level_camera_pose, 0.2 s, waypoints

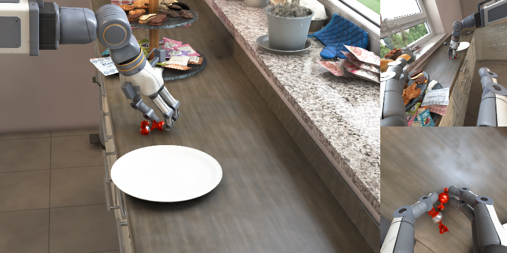R -48 573 1191, 36 90 26, 79 -15 -60, 18, tips 0 -18 146, 12 17 146, -12 17 147. L -317 342 1534, 64 19 -74, -75 36 -56, 126, tips 0 75 145, 12 -74 147, -12 -74 147. Camera 595, 1 44 90, 100 -2 0
R488643548536590526579485440018t500500500i500500500m500500500 L421586634564519426425536444126t500500500i500500500m500500500

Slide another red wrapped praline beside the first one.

R488638548536590526578486439037t500491500i500509500m500509500 L421586633
